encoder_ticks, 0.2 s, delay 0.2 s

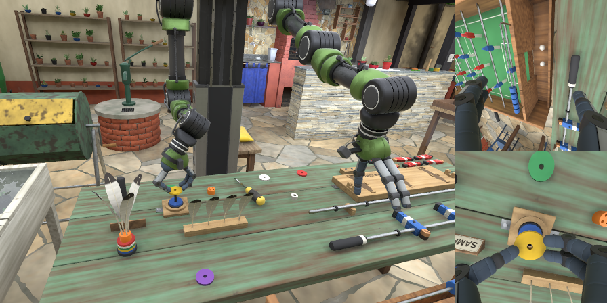R joints -4 -4 103 -38 -86 -109, 464 -259 72, 0 0 -100, -37 93 0, 32, tips 0 -25 129, 12 25 130, -12 24 131. L joints -5 65 20 -8 -102 1, 803 190 237, 41 10 -91, -91 13 -40, 126, tips 0 75 145, 12 -74 147, -12 -74 147. Torso joints 756. Base. Camera 1215 -296 571, -87 24 -42, 24 97 6
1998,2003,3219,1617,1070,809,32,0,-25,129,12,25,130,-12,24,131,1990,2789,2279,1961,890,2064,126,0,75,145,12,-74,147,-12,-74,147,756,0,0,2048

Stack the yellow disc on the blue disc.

1999,2005,3188,1615,1093,826,17,0,-19,126,12,19,129,-12,20,129,1990,2790,2279,1961,891,2064,126,0,75,145,12,-74,147,-12,-74,147,756,0,0,2048
